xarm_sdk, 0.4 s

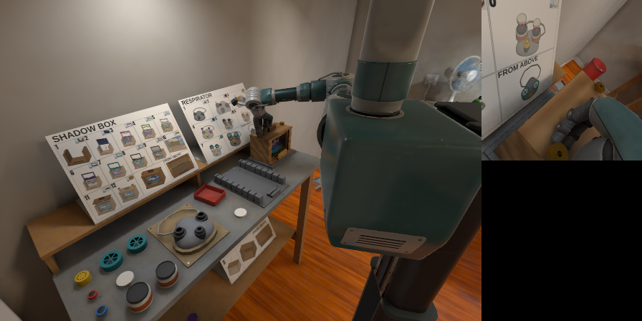R 335 -630 1006, 1 0 -100, -22 -97 0, 22, tips 15 28 124, 24 64 125, 6 66 125, -10 41 57, -22 42 51. Base. Camera 168 385 1447, 22 -84 -50, -97 -23 -4
arm.set_servo_cartesian([335.3, -630.4, 1006.3, -179.8, -0.4, -12.9])
arm.set_gripper_position(194)
arm.move_thumb(14.8, 28.1, 124.1)
arm.move_index(24.0, 64.5, 124.7)
arm.move_middle(5.6, 65.6, 124.8)
arm.move_ring(-9.7, 41.0, 57.3)
arm.move_little(-21.5, 41.5, 51.3)
base.move(0.0, 0.0, 0.0)

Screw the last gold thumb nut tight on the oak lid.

arm.set_servo_cartesian([333.8, -630.0, 1006.3, -180.4, -0.2, 38.9])
arm.set_gripper_position(159)
arm.move_thumb(15.6, 33.2, 123.0)
arm.move_index(23.1, 63.8, 124.9)
arm.move_middle(6.6, 64.6, 124.8)
arm.move_ring(-9.7, 40.0, 65.3)
arm.move_little(-21.5, 38.5, 59.3)
